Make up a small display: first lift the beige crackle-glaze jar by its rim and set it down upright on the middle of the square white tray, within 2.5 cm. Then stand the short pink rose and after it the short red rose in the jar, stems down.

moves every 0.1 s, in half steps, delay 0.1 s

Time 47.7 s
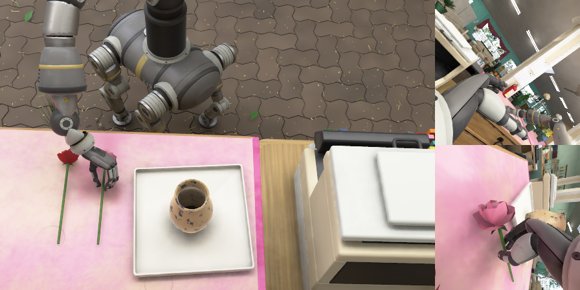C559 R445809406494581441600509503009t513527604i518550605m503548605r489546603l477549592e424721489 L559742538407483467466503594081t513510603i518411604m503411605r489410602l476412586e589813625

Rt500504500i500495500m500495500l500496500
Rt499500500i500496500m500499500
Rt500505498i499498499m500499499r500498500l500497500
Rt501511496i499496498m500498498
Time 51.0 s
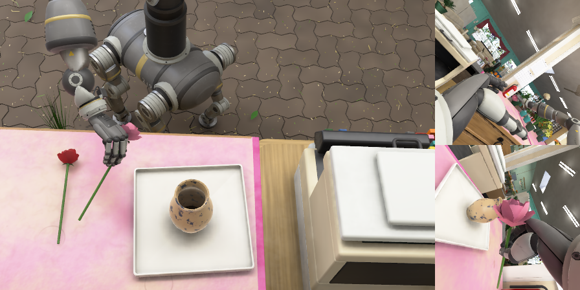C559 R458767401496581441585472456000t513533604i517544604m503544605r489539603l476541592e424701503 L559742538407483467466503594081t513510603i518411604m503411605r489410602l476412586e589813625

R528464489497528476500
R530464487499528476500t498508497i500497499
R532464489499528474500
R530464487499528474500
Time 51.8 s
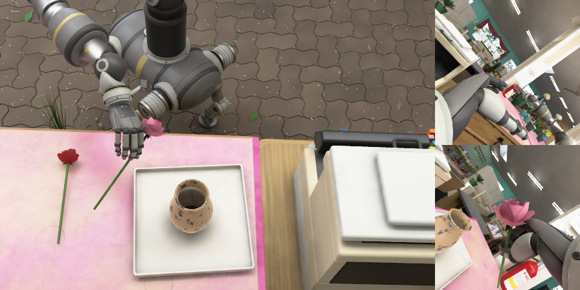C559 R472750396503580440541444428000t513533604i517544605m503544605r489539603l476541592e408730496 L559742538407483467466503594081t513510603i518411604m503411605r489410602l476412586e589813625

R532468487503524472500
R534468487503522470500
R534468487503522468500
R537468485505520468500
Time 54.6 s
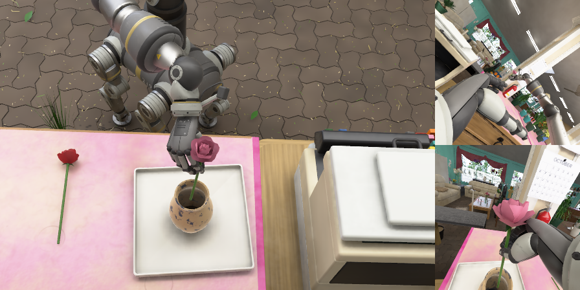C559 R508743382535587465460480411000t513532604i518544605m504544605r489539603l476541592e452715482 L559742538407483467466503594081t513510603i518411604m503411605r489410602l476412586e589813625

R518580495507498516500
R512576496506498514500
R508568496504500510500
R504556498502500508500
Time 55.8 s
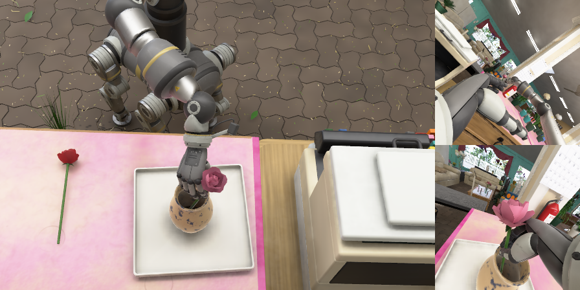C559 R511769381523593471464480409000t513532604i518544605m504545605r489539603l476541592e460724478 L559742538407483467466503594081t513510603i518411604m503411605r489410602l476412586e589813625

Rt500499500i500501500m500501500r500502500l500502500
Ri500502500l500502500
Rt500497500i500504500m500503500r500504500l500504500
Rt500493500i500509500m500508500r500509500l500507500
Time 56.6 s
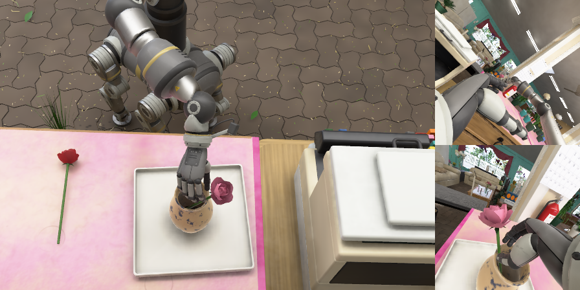C559 R511769382523593471464480409023t513521604i518556605m504557605r489556602l477555592e460724478 L559742538407483467466503594081t513510603i518411604m503411605r489410602l476412586e589813625

hold
hold
hold
R494498504m500501500r500501500l500501500
R488496506t500499501i500502501m500502500l500502500
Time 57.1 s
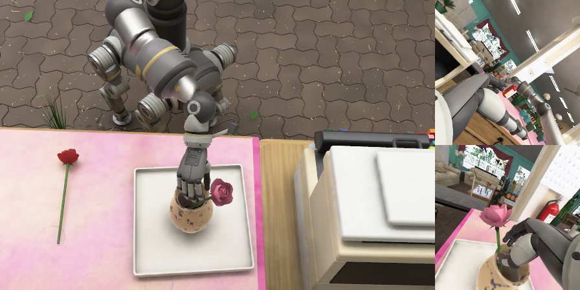C559 R511769382523593471464480409023t513521604i518557605m504557605r489558602l476559592e460724478 L559742538407483467466503594081t513510603i518411604m503411605r489410602l476412586e589813625

R474492511
R463490517t500498500i500502500m500502500r500502500l500502500
R451484524498496502500
R441484528498494504500r500501500
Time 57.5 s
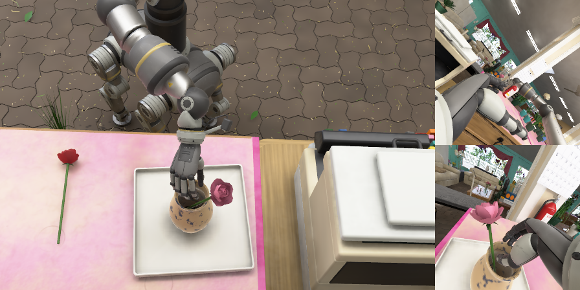C559 R506767384523593471464480409027t513520605i518559606m504559605r489559603l476561592e454722479 L559742538407483467466503594081t513510603i518411604m503411605r489410602l476412586e589813625

R439484526498488506500t500499500i500501500r500501500l500501500
R441486524496484510500
R445488520496478514500
R449490516495474518500
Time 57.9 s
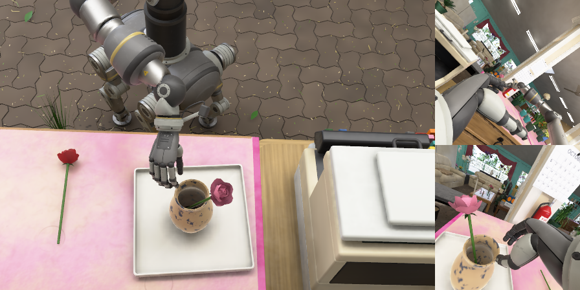C559 R493764389521593470472476407029t513519604i518560605m504560605r489561603l476562592e437721483 L559742538407483467466503594081t513510603i518411604m503411605r489410602l476412586e589813625

R451494514493470518500e439516520
R453496514493468520500e441524518
R453498514493468520500e443530518
R454500512493470520500e445536520
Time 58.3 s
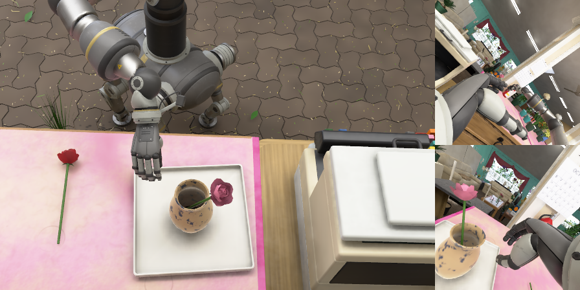C559 R482762393515594469496469405029t513519604i518560605m504560605r489561603l476562592e423725488 L559742538407483467466503594081t513510603i518411604m503411605r489410602l476412586e589813625

R454502512493470520500
R456504513493470520500
R453504514493468520500
R451506514493468520500
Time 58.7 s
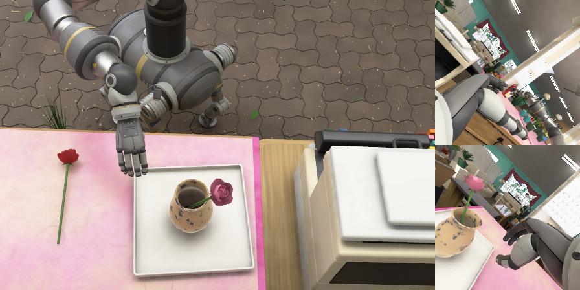C559 R471763396507594466525466410029t513519604i518560605m504560605r489561603l476562592e409738492 L559742538407483467466503594081t513510603i518411604m503411605r489410602l476412586e589813625

R456510513493468520500e482638499
R458514513493468522500e506644494
R454518512493470522500e510610502
R451518514493470522500
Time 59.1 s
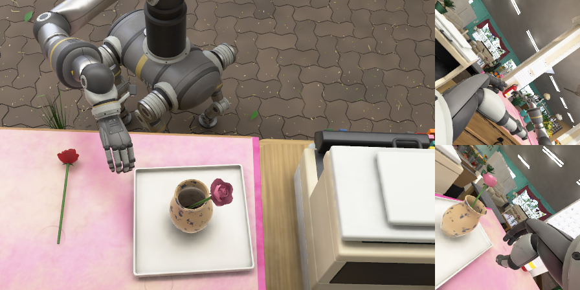C559 R462765398503593463548466419029t513519604i518560605m504560605r489561603l476562592e408761492 L559742538407483467466503594081t513510603i518411604m503411605r489410602l476412586e589813625

R451520514493468522500
R451522514493468520500
R452526512493470520500
R454528512493470522500
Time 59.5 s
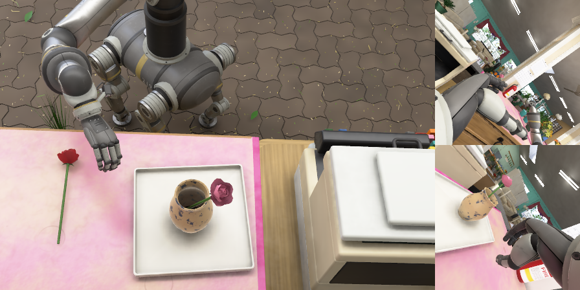C559 R452769401499591459570471434029t513519604i518560605m504560605r489561603l476562592e408774495 L559742538407483467466503594081t513510603i518411604m503411605r489410602l476412586e589813625

R453530514493468522500
R453532514493468520500
R451536514493470520500
R454538512493470520500
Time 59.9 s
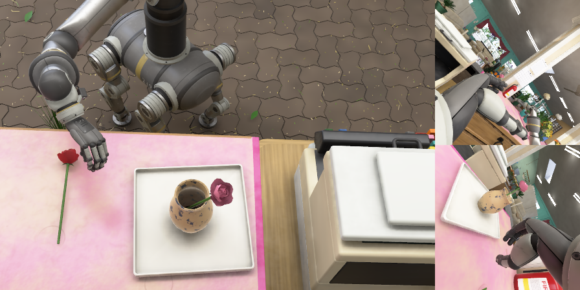C559 R442775404496588453586480454029t513519604i518560605m504560605r489561603l476562592e408780498 L559742538407483467466503594081t513510603i518411604m503411605r489410602l476412586e589813625

R454540512493468522500
R453542514493468522500r500499500l500499500
R451546514495470520500
R454546512495470520500
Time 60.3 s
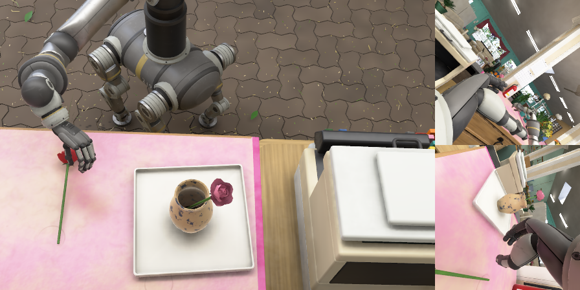C559 R432784406494585447597492476029t513519604i518560605m504560605r489561603l476562592e407784501 L559742538407483467466503594081t513510603i518411604m503411605r489410602l476412586e589813625

R458542513493472518500
R464538511493476516500
R472530509496482514500
R480522505498486510500
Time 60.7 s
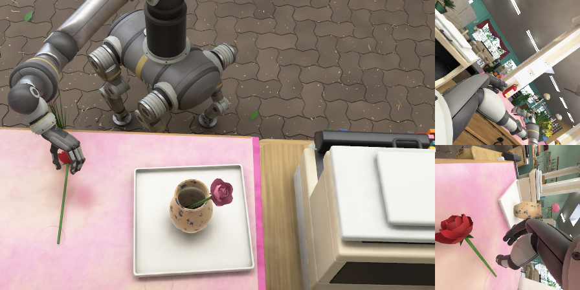C559 R423793409495581442600504496029t513518604i518560605m504560605r489560603l476562592e406786503 L559742538407483467466503594081t513510603i518411604m503411605r489410602l476412586e589813625

R488514504500492506500
R494506502500496502500
R498502500
hold
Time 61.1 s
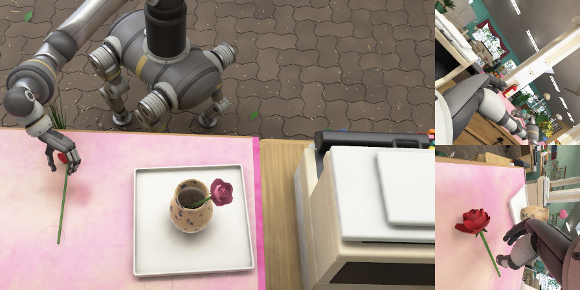C559 R420796410495580441600509503029t513518604i518560605m504560605r489560603l476562592e405786504 L559742538407483467466503594081t513510603i518411604m503411605r489410602l476412586e589813625

hold
hold
R500504498
R500508498
R500518496t500501500i500499500m500499500
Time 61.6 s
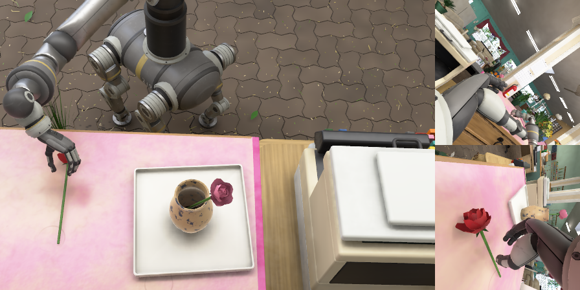C559 R419797409495580441600509503029t513518604i518560605m504560605r489560603l476562592e405786503 L559742538407483467466503594081t513510603i518411604m503411605r489410602l476412586e589813625

R500526494i500498500r500499500l500499500
R500532490t500504500
R500536490t500501500m500499500
R500534490t500502500i500498500m500499500
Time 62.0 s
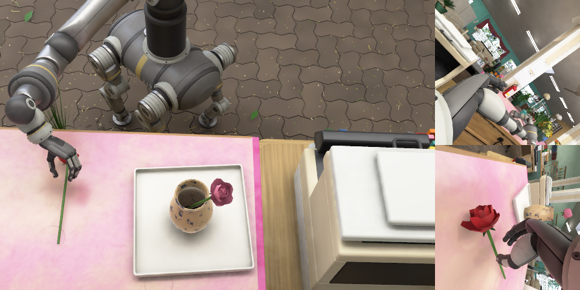C559 R420802408495580441600509503026t513521604i518558605m504559605r489559602l476561592e406787503 L559742538407483467466503594081t513510603i518411604m503411605r489410602l476412586e589813625

R500530492t500499500i500499500r500499500l500499500
R502522494t499500500
R500516496
R500508498
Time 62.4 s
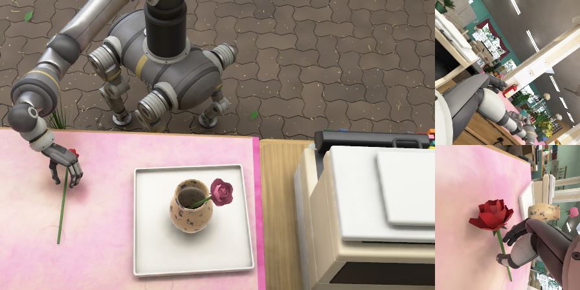C559 R420808406495580441600508503025t513521604i518557605m504558605r489558602l476560592e407789503 L559742538407483467466503594081t513510603i518411604m503411605r489410602l476412586e589813625

R500504500
hold
Rt501501500i500498500m500498500r500497500l501498500
Rt501505500i500495500m500495500r500494500l501495500
Ri500495500m500495500r500494500l500495500
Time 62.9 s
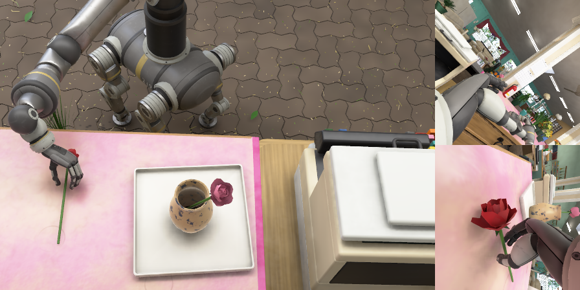C559 R420809406495580441600509503024t512521604i518557605m504558605r489557602l477559592e407789503 L559742538407483467466503594081t513510603i518411604m503411605r489410602l476412586e589813625

Rt500504500i500495500m500495500r500494500l500495500
Rt500504500i500495500m500495500r500494500l500495500
Rt500504500i500495500m500495500r500494500l500495500
Rt500504500i500494500m500495500r500494500l500495500
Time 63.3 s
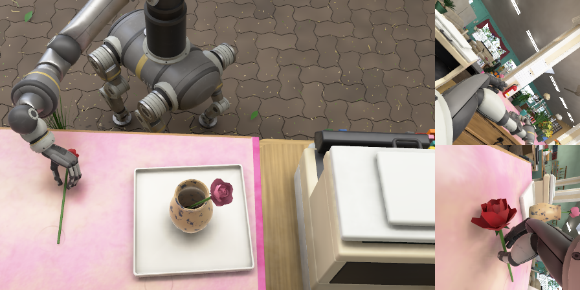C559 R420809406495580441600509503012t513526604i518551606m504551605r489550603l477553592e407789503 L559742538407483467466503594081t513510603i518411604m503411605r489410602l476412586e589813625

Rt500504500i500494500m500495500r500495499l500495500
Rt500504500i500494500m500494500l500495500
Rt500502500m499497500r500498500l500495500
Rt500507498i499496498m500499499r500496500l500494500
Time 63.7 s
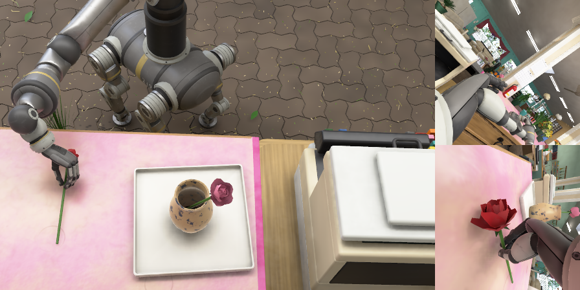C559 R420809406495580441600509503003t513530605i518545606m504545606r489543602l477547592e407789503 L559742538407483467466503594081t513510603i518411604m503411605r489410602l476412586e589813625

Rt501514495i499494497m500499498
Rt502519492i499493496m500498497
R500494500t502518493i499494497m500497498
R500486500t503519493i499492497m500494498r500499500l500499500
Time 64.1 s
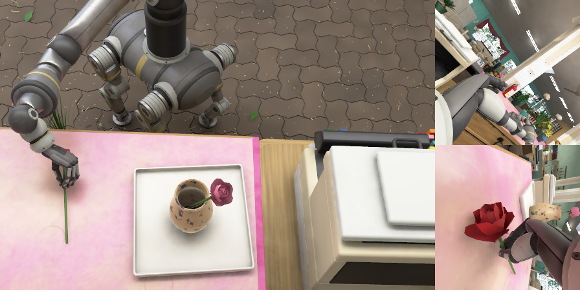C559 R420809406495580441600509503000t512531604i517542605m503545605r489539602l477541592e407789503 L559742538407483467466503594081t513510603i518411604m503411605r489410602l476412586e589813625

R500470500t502516495i500494498
R500458500t502514496i500495499m501495499
R500448500
R500444500
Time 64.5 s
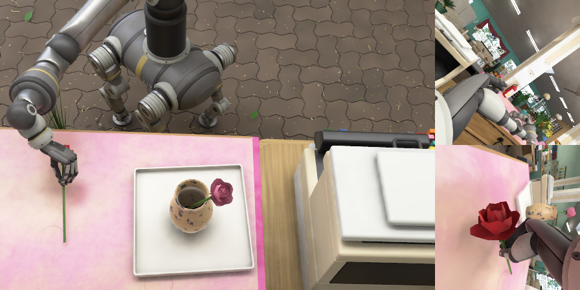C559 R420803406495580441600509503000t512531605i518542605m503545606r489539602l476540592e407787502 L559742538407483467466503594081t513510603i518411604m503411605r489410602l476412586e589813625

R500450500
R500460500
R500476500
R500488500
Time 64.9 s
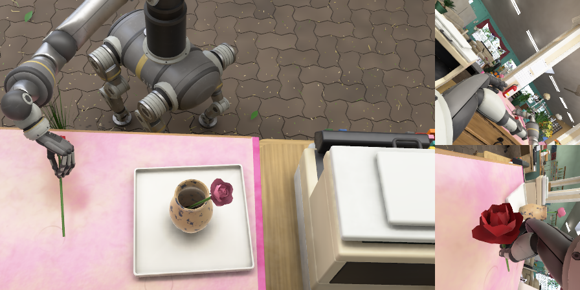C559 R420793406495580441600509503000t512531605i518542605m504545606r489538602l476540592e406782500 L559742538407483467466503594081t513510603i518411604m503411605r489410602l476412586e589813625

hold
hold
Rt503514495
hold
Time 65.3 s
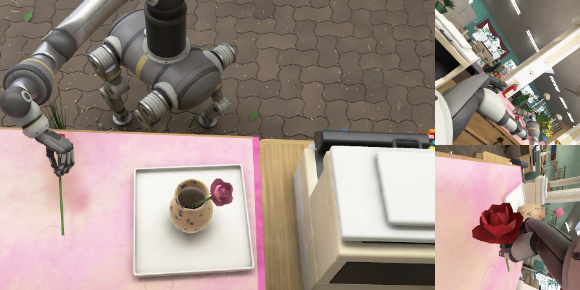C559 R420791406495580441600508503000t512531605i518542605m504545606r489538602l476540592e406781500 L559742538407483467466503594081t513510603i518411604m503411605r489410602l476412586e589813625

R500500500502502500500
R502496498
R506488498502504498500
R514476496502510492500
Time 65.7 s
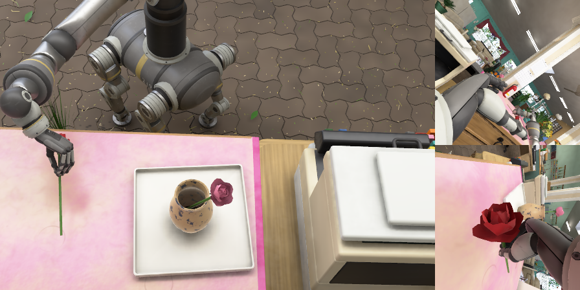C559 R420791406495581442600508503000t513531605i518542605m504545606r489538602l476540592e406781500 L559742538407483467466503594081t513510603i518411604m503411605r489410602l476412586e589813625

R520464495504516488500
R528454491506520486500
R534446489509524482500
R538444489509528478500
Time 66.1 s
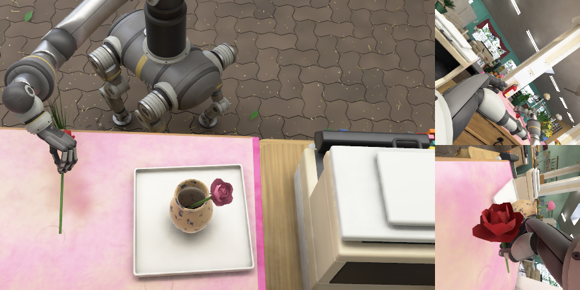C559 R424784405495583445600501492000t513531605i518542605m504545606r489538602l476540592e406779498 L559742538407483467466503594081t513510603i518411604m503411605r489410602l476412586e589813625

R540446487509530478500
R540452487509530478500
R540454487509530478500e498474494
R538458489509530476500
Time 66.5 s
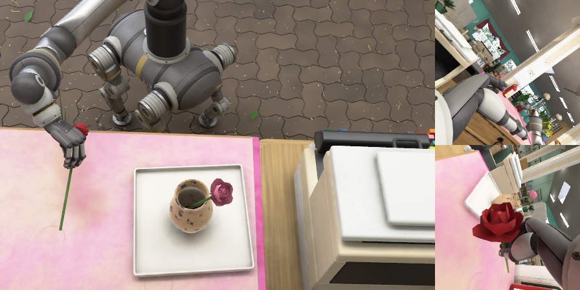C559 R432773403497587452595487471000t513531605i518542605m504545606r489538602l476540592e407774496 L559742538407483467466503594081t513510603i518411604m503411605r489410602l476412586e589813625

R538458489509530476500
R540462487509530476500
R540462487509528478500
R540466489511528478500
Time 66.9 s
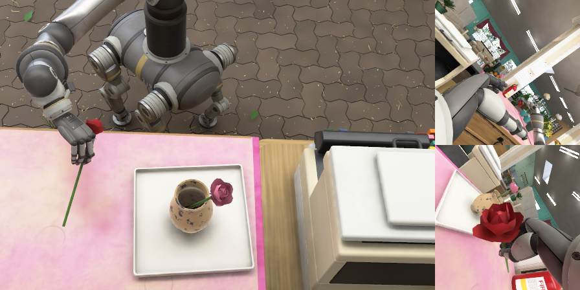C559 R441764400502591458582475449000t513531605i518542605m504545606r489538602l476540592e407768494 L559742538407483467466503594081t513510603i518411604m503411605r489410602l476412586e589813625

R540466489511530476500
R540466489509530476500
R538468489509530478500
R538470487509530478500
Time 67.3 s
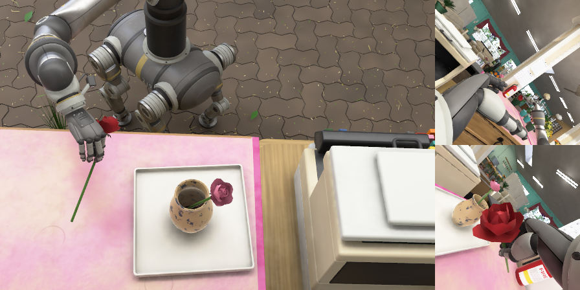C559 R451756398509593464562467429000t513531605i518542605m504545606r489538602l476540592e407758493 L559742538407483467466503594081t513510603i518411604m503411605r489410602l476412586e589813625

R538470487511530476500
R540470489511530476500i500496499m500495497
R540472489509530478500
R540474489509530478500e516442495
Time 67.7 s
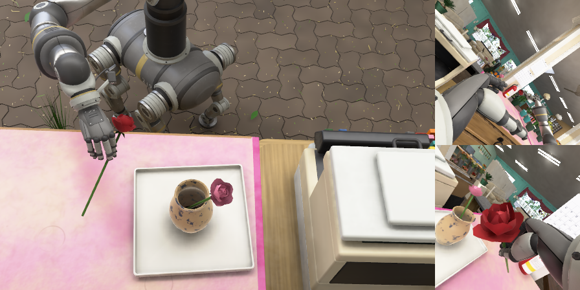C559 R459750396516594468542465416000t513531605i518542605m504545606r489538602l476540592e407747493 L559742538407483467466503594081t513510603i518411604m503411605r489410602l476412586e589813625

R538474489509530476500
R538476489511530476500
R538474489509530476500
R540476489509530478500
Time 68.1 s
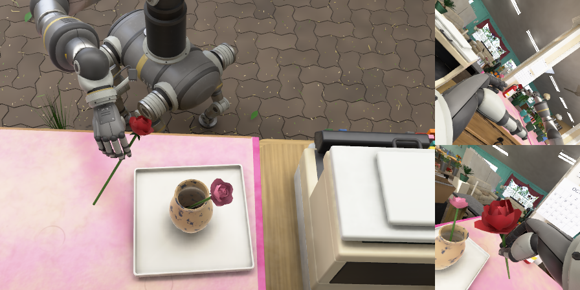C559 R468744393526592471513467407000t514532605i518543606m504545605r489538602l476540592e413732492 L559742538407483467466503594081t513510603i518411604m503411605r489410602l476412586e589813625

R540478489509530478500
R540478489511530476500
R538478489511530476500
R538478489509530478500
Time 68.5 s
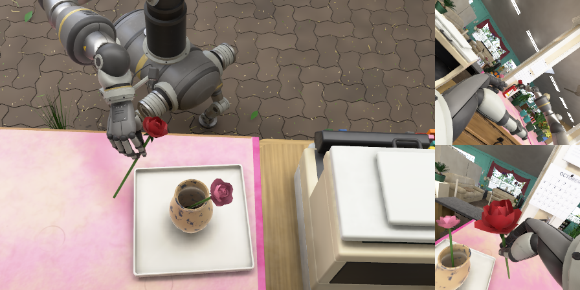C559 R476740391533590471490473404000t514532605i518543606m504545605r489538602l476540592e419724490 L559742538407483467466503594081t513510603i518411604m503411605r489410602l476412586e589813625

R538476489509530478500
R538474489511532478500
R540472489511532478500
R540474491509530478500
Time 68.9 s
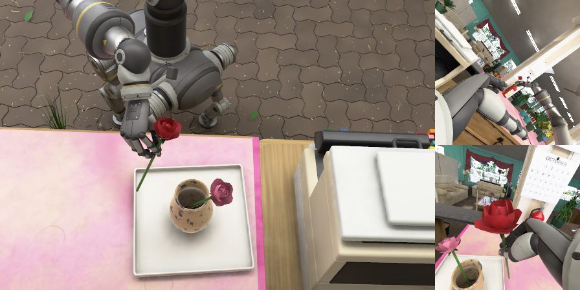C559 R485735389541586469465483408000t514532605i518543606m504545605r489538602l476540592e430716489 L559742538407483467466503594081t513510603i518411604m503411605r489410602l476412586e589813625

R538476491509530478500
R538484489509530478500
R540488489509528478500
R536494491509526480500
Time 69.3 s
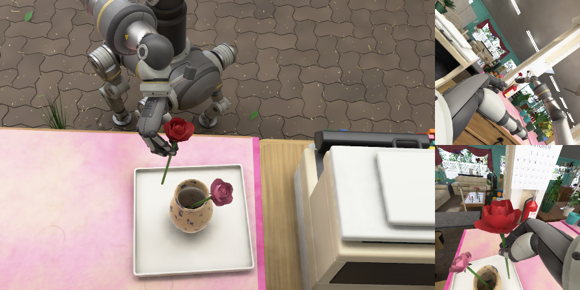C559 R493730387547581465443497418000t514532605i518543606m504545605r489538602l476540592e442711487 L559742538407483467466503594081t513510603i518411604m503411605r489410602l476412586e589813625

R530496493509524482500
R524498495506520486500
R518498495504514490500
R510500496502508494500
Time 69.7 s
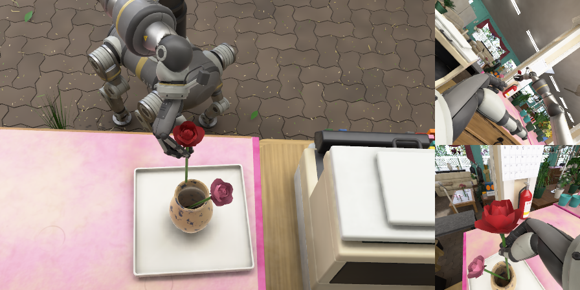C559 R500729385551577461430510429000t514532605i518543606m504545605r489538602l476540592e453710485 L559742538407483467466503594081t513510603i518411604m503411605r489410602l476412586e589813625

hold
R500500500
hold
hold
R502502498
